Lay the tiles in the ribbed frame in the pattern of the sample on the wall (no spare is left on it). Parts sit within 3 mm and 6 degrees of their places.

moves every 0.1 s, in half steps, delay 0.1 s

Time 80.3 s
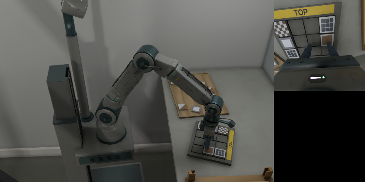C537 R581762499501600500469500405054e508661526

R497498634
R498498635
R498504635
R499508634
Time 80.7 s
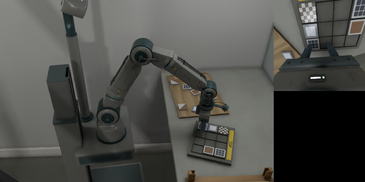C537 R580761526501600500469500405054e504658535

R498514633
R497516626
R496514608502500501500
R498512586
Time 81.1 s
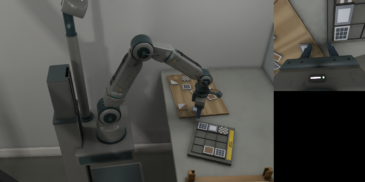C537 R579764553501600500469500405054e504658544

R500508554
R501502529
hold
hold
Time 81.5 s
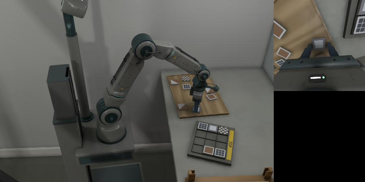C537 R579765565500600500469500405054e506660548

hold
R500500500
R500502500
R500510500
R500520500
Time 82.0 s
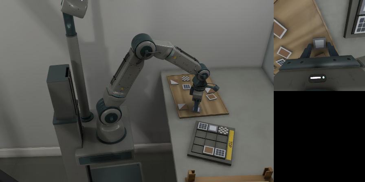C537 R579765566501600500469501405054e506660548

R500520500
R500514500
R500506500
hold
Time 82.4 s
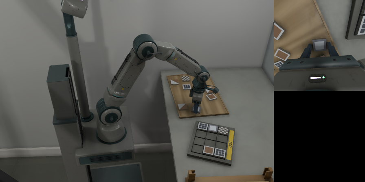C537 R579769566500600500469500405054e507661549

hold
hold
R500500500500500500488
hold
hold
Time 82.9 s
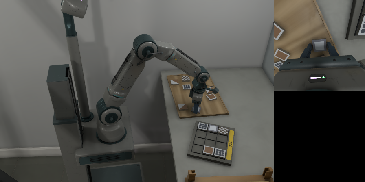C537 R579769566500600500469501405046e508661549

hold
R500494500
R500482500
R499470494
R498464485
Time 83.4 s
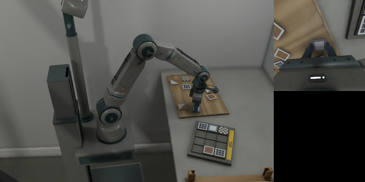C537 R579768566500600500469501405046e507661549

R494464461
R489470430
R485478399
R482488381
